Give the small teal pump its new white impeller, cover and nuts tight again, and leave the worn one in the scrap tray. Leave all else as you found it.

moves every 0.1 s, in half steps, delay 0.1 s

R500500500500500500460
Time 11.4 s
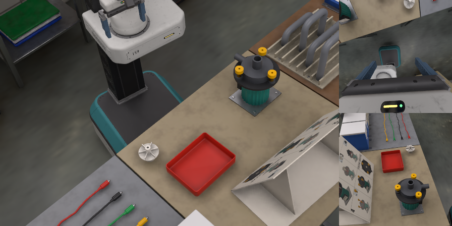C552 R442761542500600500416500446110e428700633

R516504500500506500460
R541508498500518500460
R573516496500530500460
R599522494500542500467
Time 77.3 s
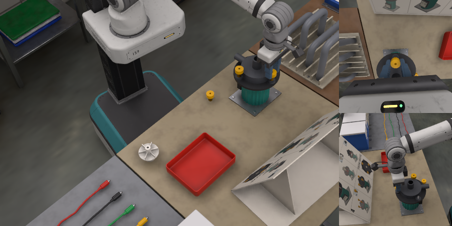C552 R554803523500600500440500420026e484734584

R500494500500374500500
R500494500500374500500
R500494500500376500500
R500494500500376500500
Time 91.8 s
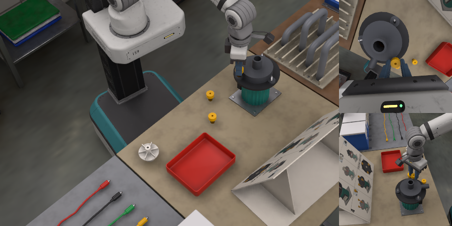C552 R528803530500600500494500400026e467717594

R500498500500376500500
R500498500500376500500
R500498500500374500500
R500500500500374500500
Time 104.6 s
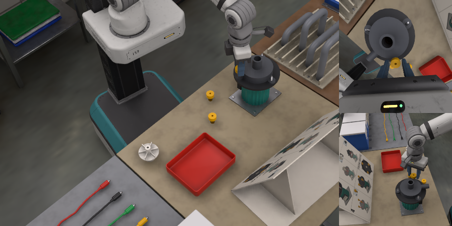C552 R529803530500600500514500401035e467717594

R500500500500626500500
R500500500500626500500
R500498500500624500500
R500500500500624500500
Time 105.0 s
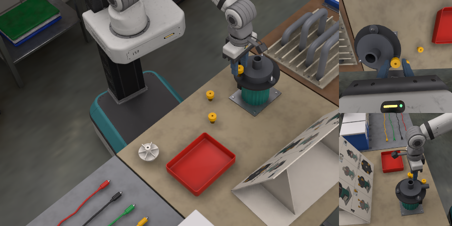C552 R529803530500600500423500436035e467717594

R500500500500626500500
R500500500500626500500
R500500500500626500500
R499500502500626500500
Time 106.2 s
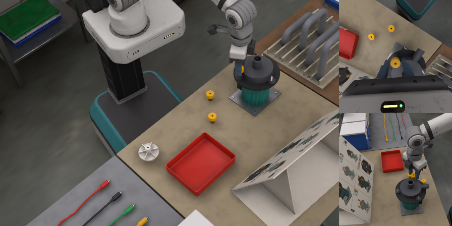C552 R529803530500600501524500597035e467717593

R499500502500396500500
R498500499500378500500
R498500499500374500500
R498500499500374500500
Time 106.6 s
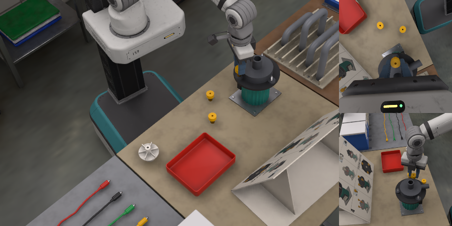C552 R529803530500600500462500592026e467717594

R498498499500374500500
R498498499500376500500
R498498499500376500500
R498498499500374500500
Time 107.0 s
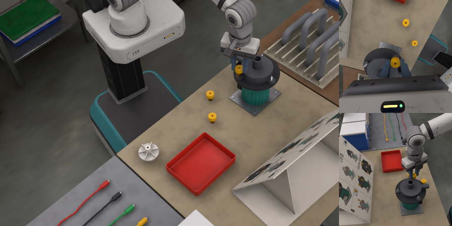C552 R529803530500600500404500528026e467717594

R498498499500374500500
R500498500500374500500
R500496500500374500500
R500496500500374500500
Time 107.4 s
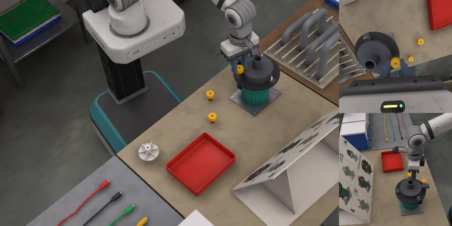C552 R528802530500600500412500452026e467717594

R500496500500376500500
R500496500500376500500
R500496500500374500500
R500496500500374500500
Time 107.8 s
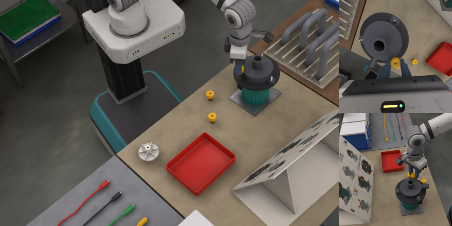C552 R528802530500600500494500400026e467717594

R500496500500374500500
R500494500499374502500
R500494500500374500500
R500494500500374500500
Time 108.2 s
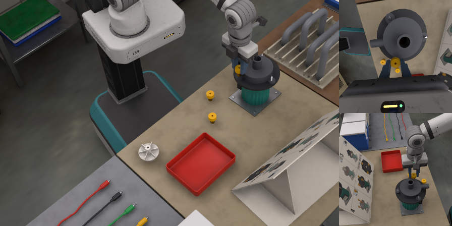C552 R528802530500600501566500425026e467717594

R499496502500376500500
R500500503500376500500
R500500500500382500500
R500498500500424500500
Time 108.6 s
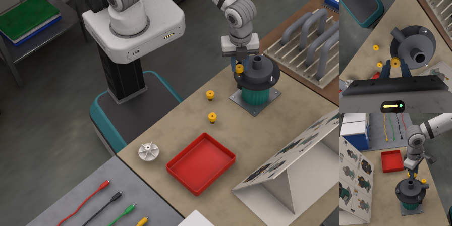C552 R529802530500600500599500516026e467717594

R500500500500470500500
hold
R499500502
R499496502500502500500
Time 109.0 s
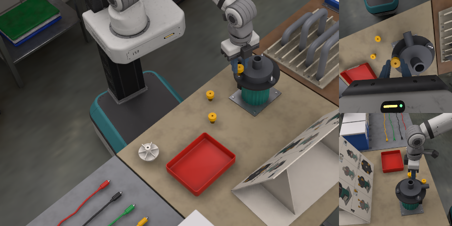C552 R529802530500600500588500548026e467717594

R497478500500514500500
R494462498500530500500
R474466494500556500500
R455486488500578500500
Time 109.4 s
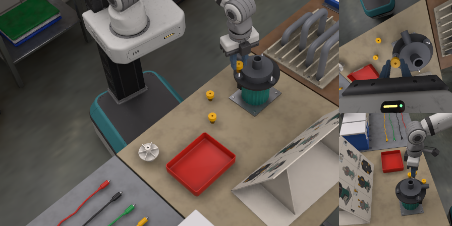C552 R528798530500600500592500539026e466716595

R442510485500596500500
R438528484500606500500
R439540486500612500500
R440546484500614500500
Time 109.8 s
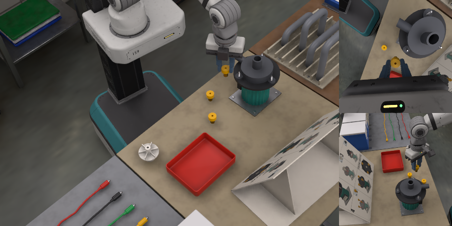C552 R516800526500600500594500466026e460714595

R443548487500614503500
R446552486500612503500
R448554488500612500500
R449556486500612500500
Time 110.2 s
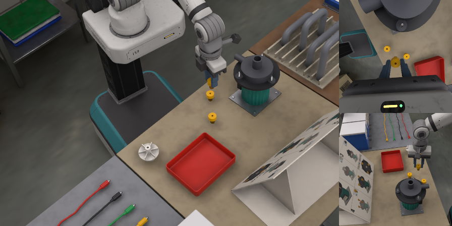C552 R504810523500600500540500408026e457714593

R452556489500614500500
R455560488499614502500
R459562489499612502500
R464564491500610500500
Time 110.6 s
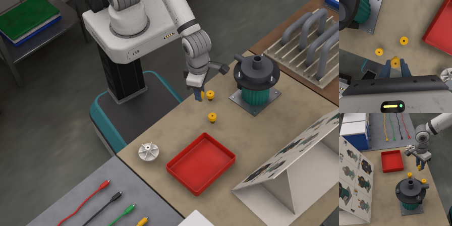C552 R495823520500600500461500408026e455715589

R475560495500598500500
R484552497500580500500
R493540499500546500500
R497528500500518500500
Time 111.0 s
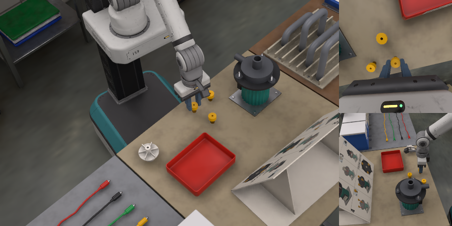C552 R490834519500600501413500450026e455718584

R500514500
hold
hold
R502506501500498500516
hold
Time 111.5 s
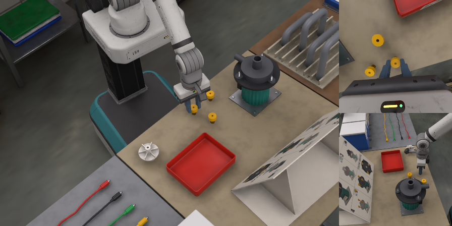C552 R490836519500600500412500453026e456719582

hold
R500502500500500500500
hold
hold
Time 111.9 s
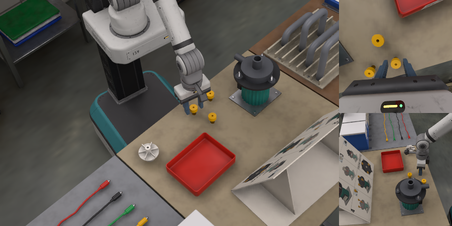C552 R490837519500600500412500453042e456720582

R500484500
R502458501500498500500
R510426503500494500506
R528402507500488500500
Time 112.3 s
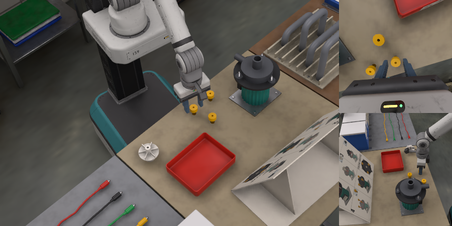C552 R490834519500600500412500453042e455718584

R549390513500486500500
R568392518500486500500
R583402522500486500500
R592414524500486500500
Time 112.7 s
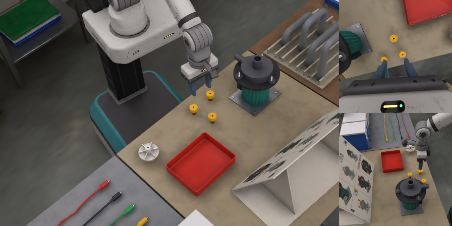C552 R497815521500600500416500446048e454713592

R602424528500484500500
R608432530501484498500
R614446532503486500500
R617460532500488500500
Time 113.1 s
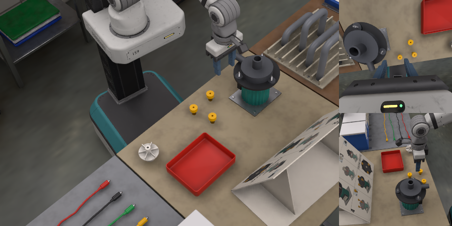C552 R519796528500600500423500436048e461714596

R606484529500492500500
R580512523
R548534514
R522544505
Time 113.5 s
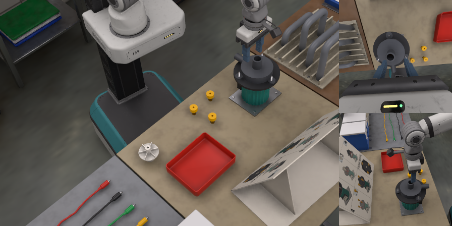C552 R540792534499600500427500431048e472719595

R506546502
R498544499
R498532499
R499516502
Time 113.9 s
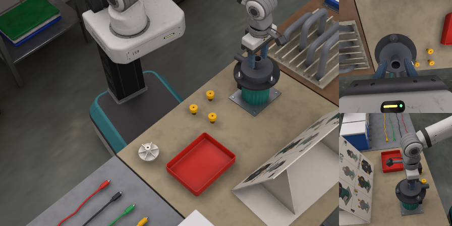C552 R543801535500600500427500432048e475722594

R499504502500498500472
hold
R500498500500500500500
hold
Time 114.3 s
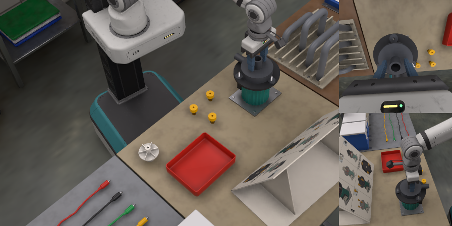C552 R543803535500600500428500431044e475722593

hold
R500500500
hold
hold
R500478500
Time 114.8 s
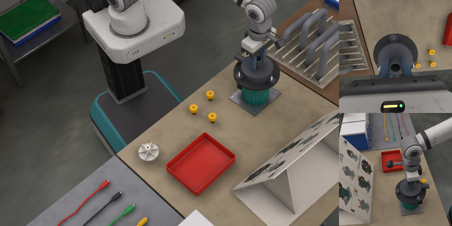C552 R543803535500600500427500431031e475722593

R500456497
R496442489498504499500
R491446474500508500500
R480458436500514500500
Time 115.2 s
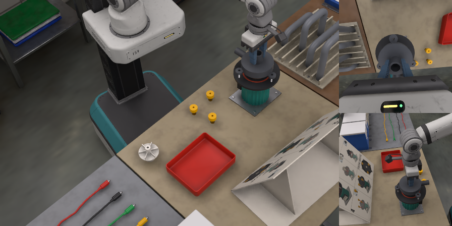C552 R543795533500600500426500433031e474721594

R471476403500520500500
R465498380500524500500
R463514376500526500500
R465538382500526500500
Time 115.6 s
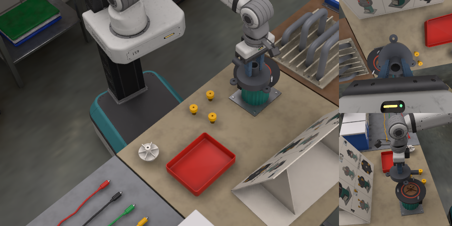C552 R537791513500600501417500444031e475727584

R469562393497524500500
R476592420497524500500
R484612447500526500500
R491624474500524500500
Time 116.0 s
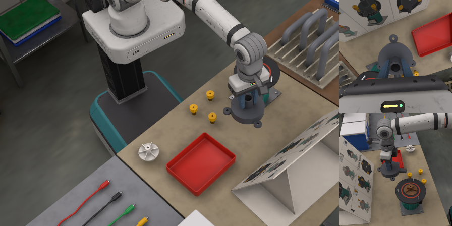C552 R532806493500600500408500460031e476742569

R496622489498522499500
R500600500498518499500
R500574503500514500500
R502550501500508500500
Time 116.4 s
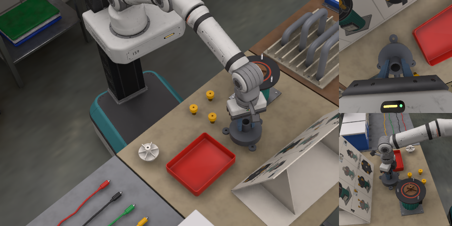C552 R531829491500600500403500474031e478749564

R502532501
R500514503
R499504502
hold
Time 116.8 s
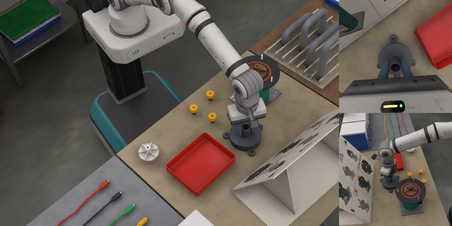C552 R531834491500600500403500476031e479751563

hold
R500506500500500500516
hold
hold
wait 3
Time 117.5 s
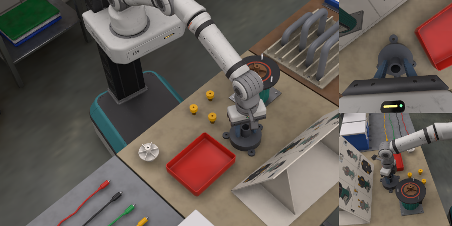C552 R531835491500600501403500476047e479752563

R500486500
R500464500
R500438503
R502424510500498500500
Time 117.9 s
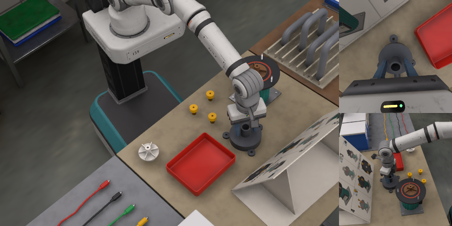C552 R531832491500600500403500476047e478751563

R507416526500496500487
R516410550500494500500
R522410573500492500500
R525418589500492500500
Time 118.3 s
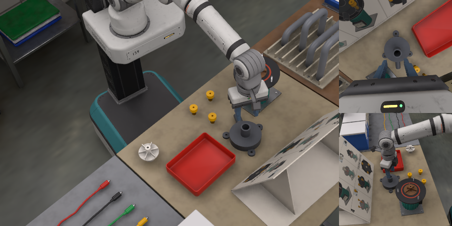C552 R533815496500600500403500474042e477742569

R527432598500492500500
R529442605500494500500
R531458607502494501500
R532478605502494501500
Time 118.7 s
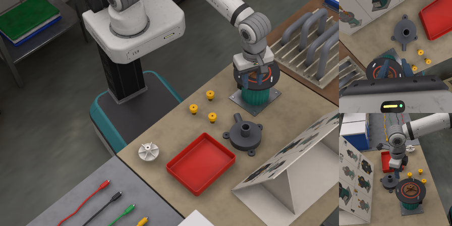C552 R538801516501600500405500469034e475728583

R525504586502494501500
R515528557500496500500
R508542528
R504544511501498498500
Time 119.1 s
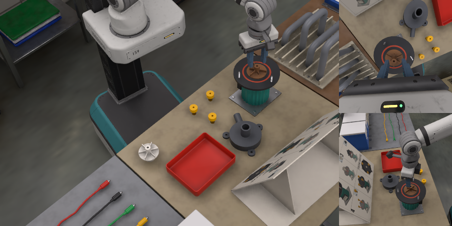C552 R543800533500600499406500465034e475722593

R500532503
hold
R498502499500500500473
hold
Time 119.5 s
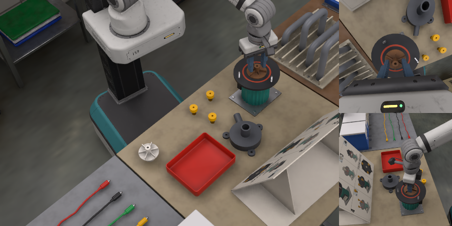C552 R543807535500600500407500464034e475722593

R500500500
hold
hold
hold
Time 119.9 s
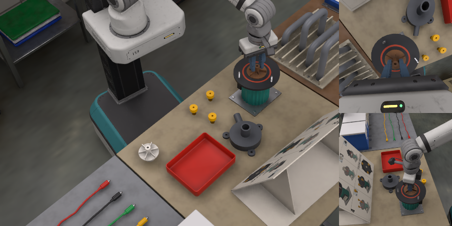C552 R543807535500600500407500464016e476722593

hold
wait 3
R500476500
R500452500
R500436500
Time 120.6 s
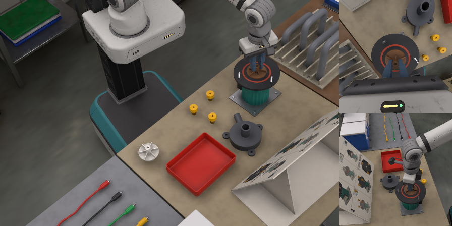C552 R543806535500600500407500464016e475722593

R495436496
R485446477
R467460455
R448482431
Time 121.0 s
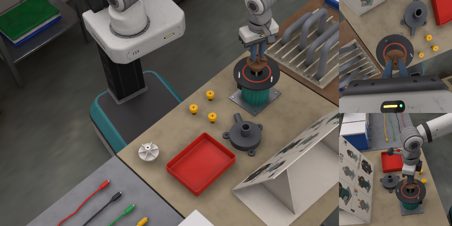C552 R542793533500600500407500464016e473720594

R435500412
R427514403500498500500
R427522400
R427528403
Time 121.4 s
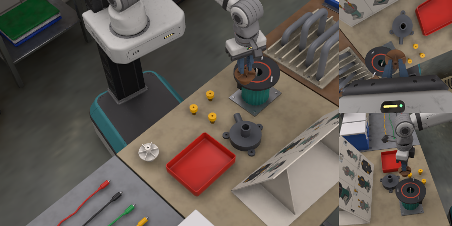C552 R530792516501600500407501464016e469723586

R429532404499500502500
R430536405
R430538405499498502500
R432544407
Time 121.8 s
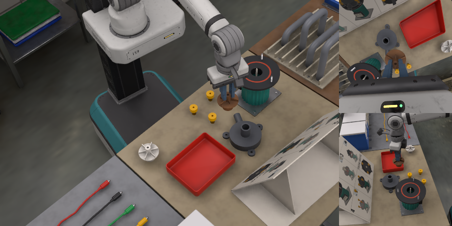C552 R516799496500600500407500463016e466730573

R432548410
R437554416
R444556427500498500500
R461552450
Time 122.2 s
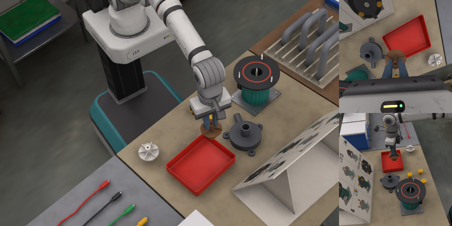C552 R502809477500600500407500462016e463742560

R479544472
R495524491
hold
hold
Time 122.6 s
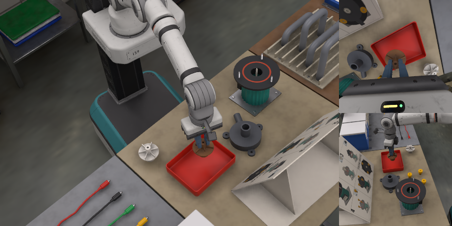C552 R497818469500600501408500461016e461750554

hold
hold
R499522502
R499542502
R500550500
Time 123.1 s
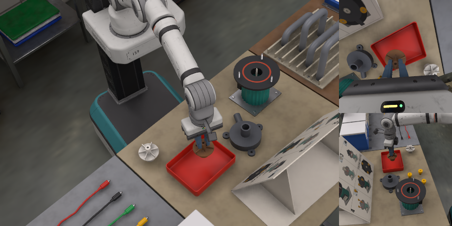C552 R497819469500600500408500461016e461750554

R500542500
R499532502
R499524502
R500512500
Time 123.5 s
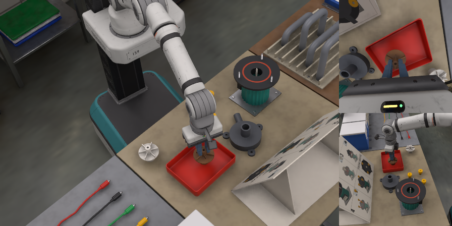C552 R497829469500600500408500461016e462752553

hold
hold
R500506500500500500518
hold
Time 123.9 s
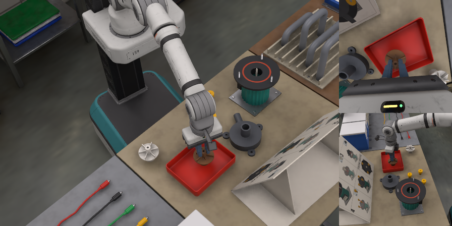C552 R497830469500600500408500461016e462752553

hold
hold
hold
hold
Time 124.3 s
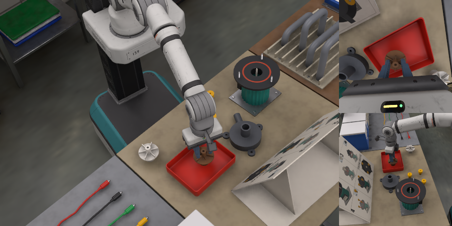C552 R497831469500600500408500461034e462752553

R500488500
R497470500500502500500
R479456503500504500500
R452452507500508500503
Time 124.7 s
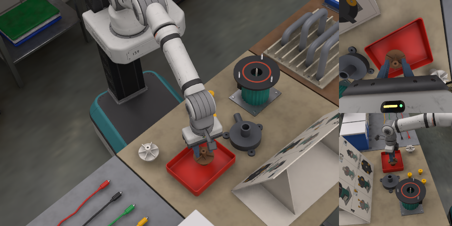C552 R497828469500600500408500462034e461752553

R422456513500512500500
R401462516500516500500
R388468519500518500500
R384476520500518500500
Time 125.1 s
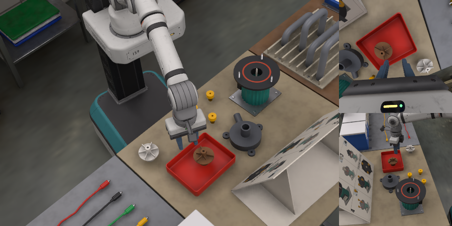C552 R482819471500600500405500469037e453741557

R388486519500516500500
R397496518500514500500
R419508513502512501500
R450520510502508501500
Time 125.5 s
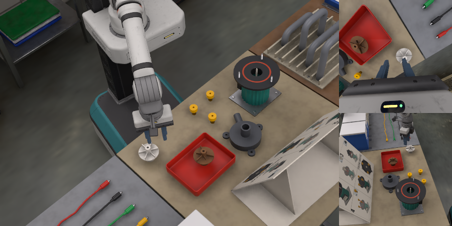C552 R459816475501600500402501481037e442732562

R476522504
hold
hold
hold
